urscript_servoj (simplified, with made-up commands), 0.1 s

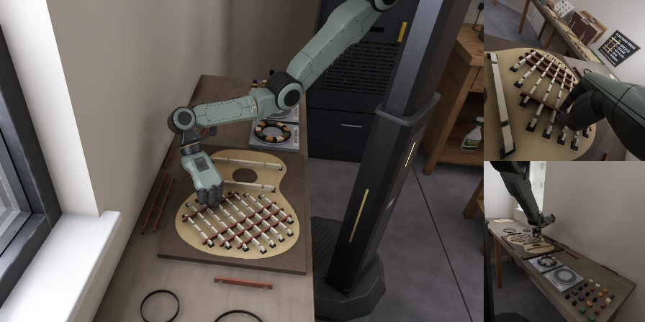R joints -68 40 52 41 -95 -93, 172 606 41, -7 2 -100, -96 27 8, 0, tips 20 44 149, 22 69 151, 8 54 76, -14 52 67. Torso joints 723. Base. Camera -423 1206 865, 50 -61 -61, -75 -66 5
servoj([-1.1939, 0.6933, 0.9049, 0.7200, -1.6572, -1.6253])
rq_move(255)
set_thumb([0.020, 0.044, 0.149])
set_index([0.022, 0.069, 0.151])
set_middle([0.008, 0.054, 0.076])
set_ring([-0.014, 0.052, 0.067])
set_torso([0.723])
set_base([0.000, 0.000, 0.0000])

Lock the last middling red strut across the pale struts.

rq_move(244)
set_thumb([0.020, 0.039, 0.149])
set_index([0.021, 0.073, 0.151])
set_middle([0.008, 0.055, 0.076])
set_base([0.000, 0.000, 0.0001])
